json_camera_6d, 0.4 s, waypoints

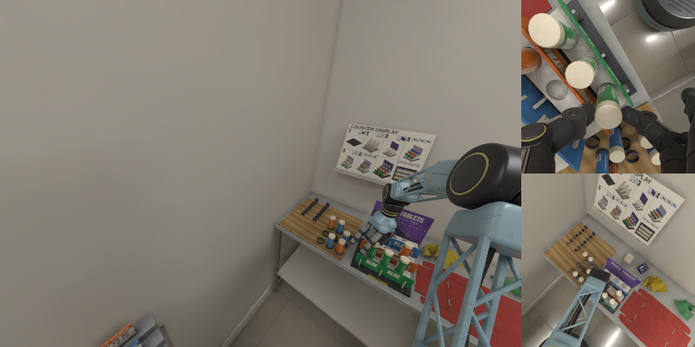R 554 333 836, -2 90 44, -97 9 -22, 29, tips 0 -27 176, 30 99 175, 0 25 178, -30 108 170. Base. Camera 854, 0 -89 -46
{"arm": {"position": [0.554, 0.333, 0.836], "rotation": [0.235, 0.436, -0.869, -0.972, 0.091, -0.217], "gripper": 0.029, "thumb": [0.000, -0.027, 0.176], "index": [0.030, 0.099, 0.175], "middle": [0.000, 0.025, 0.178], "ring": [-0.030, 0.108, 0.170]}, "base": [0.000, 0.000, 0.000]}

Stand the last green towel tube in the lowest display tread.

{"arm": {"position": [0.554, 0.340, 0.839], "rotation": [0.235, 0.434, -0.870, -0.972, 0.089, -0.218], "gripper": 0.014, "thumb": [0.000, -0.018, 0.173], "index": [0.030, 0.098, 0.175], "middle": [0.000, 0.010, 0.173], "ring": [-0.030, 0.109, 0.170]}, "base": [0.000, 0.000, 0.000]}
